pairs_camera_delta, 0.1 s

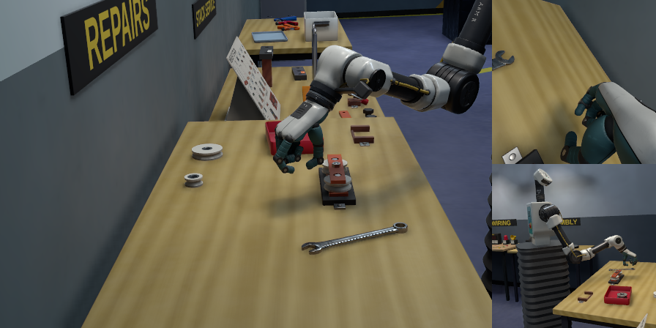R 106 16 1322, 4 94 33, -89 19 -42, 15, tips 17 26 107, 17 68 108, 7 43 74, -10 40 66, -22 39 59. Base. Camera 534, -4 -94 -33

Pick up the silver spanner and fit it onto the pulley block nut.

position x=+8 y=+5 z=-17 rotation rx=-0.4 ry=-8.6 rz=-3.1 grip=-1 thumb thumb_x=+0 thumb_y=+0 thumb_z=+0 index index_x=+0 index_y=+0 index_z=+0 middle middle_x=+0 middle_y=+0 middle_z=+0 ring ring_x=+0 ring_y=+0 ring_z=+0 little little_x=+0 little_y=+0 little_z=+0 | base forward=+0 left=+0 turn_left=+0.0
